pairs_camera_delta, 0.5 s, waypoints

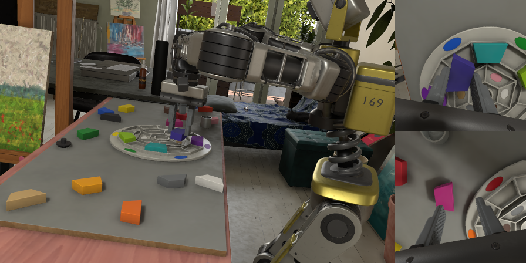R -60 -77 1230, -12 95 28, 45 31 -84, 48. L -46 -5 994, -13 95 28, -95 -20 23, 33. Base. Camera 1266, 12 -95 -29

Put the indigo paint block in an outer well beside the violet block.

R: position x=-14 y=+5 z=+33 rotation rx=-1.4 ry=+10.1 rz=+3.3 | L: position x=+34 y=+12 z=+28 rotation rx=-1.9 ry=+16.0 rz=+4.3 grip=-2 | base forward=+0 left=+0 turn_left=+0.0
